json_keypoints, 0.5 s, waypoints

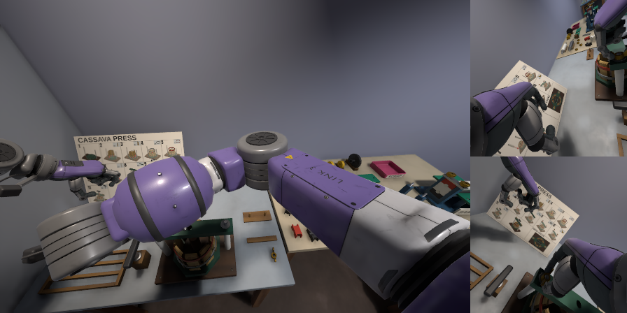R 385 134 201, 1 0 -100, 98 -17 1, 8, tips 11 29 124, 17 62 125, 7 44 73, -10 41 65. L 550 281 202, 0 0 -100, -50 87 0, 21, tips 17 -22 106, 17 -72 108, 6 -44 74, -10 -40 66. Base. Camera 138 -24 606, 73 -22 -65, -29 -96 0
{"right": {"points": [384.6, 134.3, 320.9, 371.2, 136.7, 200.9, 399.3, 131.8, 201.0], "thumb": [10.7, 29.5, 124.2], "index": [17.5, 62.4, 125.3], "middle": [6.5, 43.6, 73.4], "ring": [-9.8, 40.7, 65.2]}, "left": {"points": [550.4, 280.9, 322.1, 540.2, 298.6, 202.1, 560.8, 262.9, 202.1], "thumb": [17.0, -21.8, 106.0], "index": [16.7, -72.1, 107.5], "middle": [6.2, -43.9, 73.9], "ring": [-9.9, -40.2, 66.0]}, "base": [0.0, 0.0, 0.000]}

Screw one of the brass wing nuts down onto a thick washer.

{"right": {"points": [385.4, 132.8, 328.5, 373.5, 120.8, 208.5, 398.1, 144.4, 208.5], "thumb": [15.4, 26.3, 124.7], "index": [14.5, 67.9, 125.4], "middle": [6.5, 43.6, 73.6], "ring": [-9.8, 39.7, 65.7]}, "left": {"points": [550.6, 280.4, 322.1, 540.4, 298.2, 202.1, 561.0, 262.4, 202.2], "index": [16.6, -72.2, 107.5], "middle": [6.2, -43.9, 74.0], "ring": [-9.9, -40.1, 65.5]}, "base": [0.2, 0.0, 0.000]}
